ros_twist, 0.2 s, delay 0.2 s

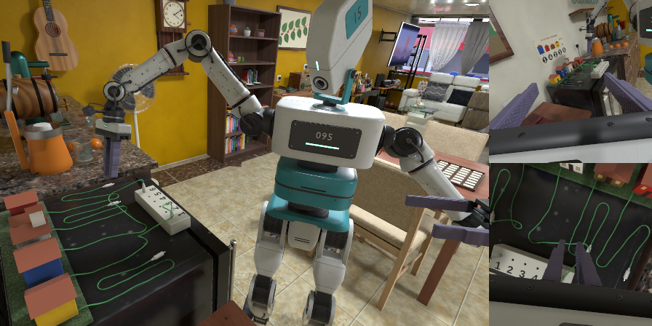R 324 -643 159, 27 0 -96, -33 -94 -10, 21. L 422 213 290, 7 -99 -7, -99 -6 -15, 128. Base. Camera 962 -28 590, -88 -23 -42, -28 96 7

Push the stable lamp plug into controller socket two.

right_twist: {linear: {x: -0.010, y: -0.090, z: -0.082}, angular: {x: 0.04, y: 0.42, z: -0.45}}
right_gripper: {position: 0.021}
left_twist: {linear: {x: 0.000, y: 0.000, z: 0.000}, angular: {x: 0.00, y: 0.00, z: 0.00}}
left_gripper: {position: 0.128}
cmd_vel: {linear: {x: 0.000, y: 0.000}, angular: {z: 0.00}}
